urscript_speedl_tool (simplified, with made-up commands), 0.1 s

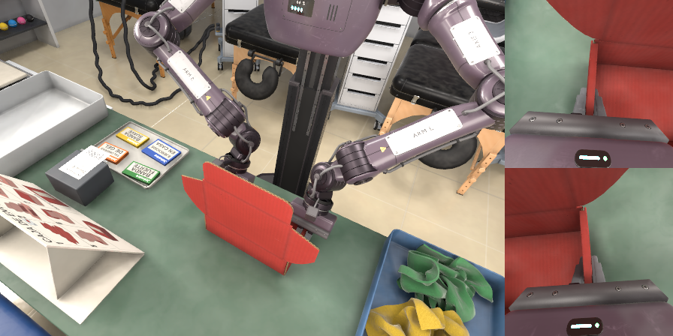R -40 706 520, -25 88 -41, -85 0 53, 10. L 156 706 398, -25 88 -41, -85 0 53, 9. Base. Camera 1508, 4 72 69, 100 -6 0

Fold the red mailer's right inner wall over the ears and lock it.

right: speedl(in_tool([0.036, -0.003, -0.050, -0.02, -0.03, -0.01]), a=5)
right: rq_move(255)
left: speedl(in_tool([0.003, 0.026, -0.009, 0.00, 0.00, 0.00]), a=5)
left: rq_move(186)
set_base([0.000, 0.000, 0.00])
